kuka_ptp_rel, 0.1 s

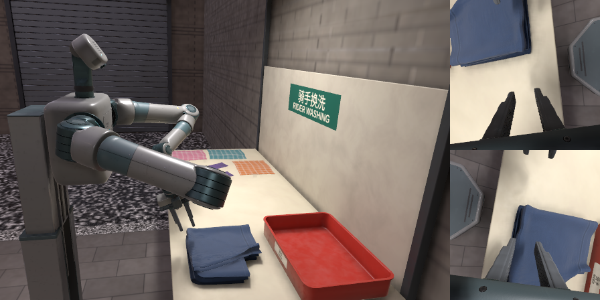R joints 81 33 -113 144 -139 80 24, 409 -98 127, 31 16 -94, 95 4 32, 39. L joints 85 30 -121 144 -143 78 35, 405 97 119, 33 -15 -93, -95 -4 -32, 39. Torso joints 802. Base. Camera 322 -1206 775, 20 94 -29, 98 -19 4

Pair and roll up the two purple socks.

SET_base({forward 0.8, left 25.3, turn_left -0.06})
